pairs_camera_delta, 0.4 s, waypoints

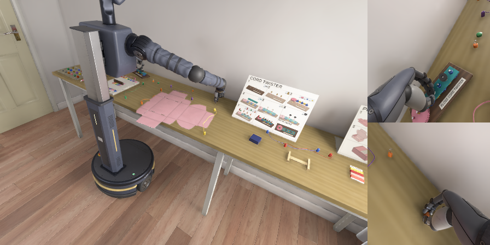R 256 -173 1477, -8 81 59, 27 -55 79, 5, tips 15 36 124, 24 53 126, 6 57 126, -10 42 59, -22 40 54. L -430 -523 1789, -8 80 59, -90 19 -39, 16, tips 14 -32 123, 24 -62 125, 6 -63 124, -10 -42 56, -22 -42 51. Base. Camera 723, 8 -81 -59

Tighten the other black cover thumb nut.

R: position x=+0 y=+0 z=+1 rotation rx=-0.1 ry=+0.0 rz=+0.0 grip=-5 thumb thumb_x=+1 thumb_y=+7 thumb_z=-2 index index_x=-1 index_y=-3 index_z=-1 middle middle_x=+0 middle_y=-4 middle_z=-2 ring ring_x=+1 ring_y=-1 ring_z=+1 little little_x=+0 little_y=+0 little_z=+0 | L: position x=-3 y=+2 z=+5 rotation rx=-2.6 ry=+26.8 rz=+20.3 grip=-15 thumb thumb_x=+1 thumb_y=-13 thumb_z=-4 index index_x=-1 index_y=+7 index_z=-2 middle middle_x=+0 middle_y=+7 middle_z=-2 ring ring_x=+0 ring_y=+0 ring_z=+0 little little_x=+0 little_y=+0 little_z=+0 | base forward=+0 left=+0 turn_left=+0.0
